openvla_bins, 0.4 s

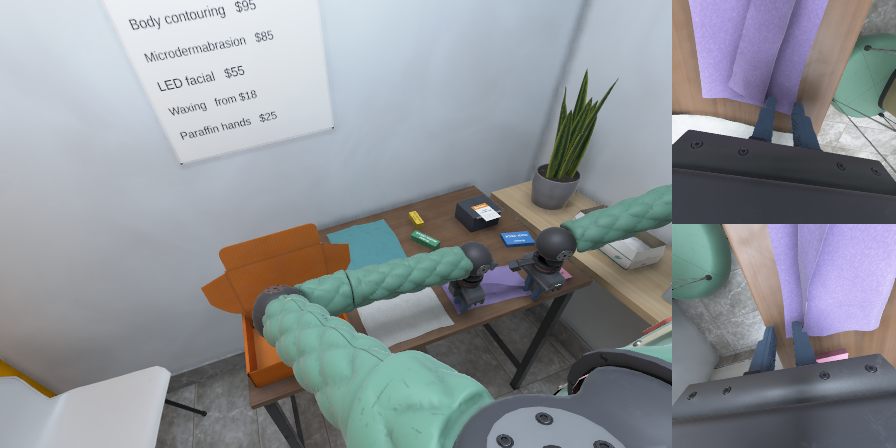R 589 205 959, 11 74 67, -24 -63 74, 21. L 375 241 954, 11 73 67, 24 64 -73, 22. Base. Camera 856, -12 -76 -64

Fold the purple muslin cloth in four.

130 132 121 121 129 128 50 130 134 121 121 130 127 50 128 128 128
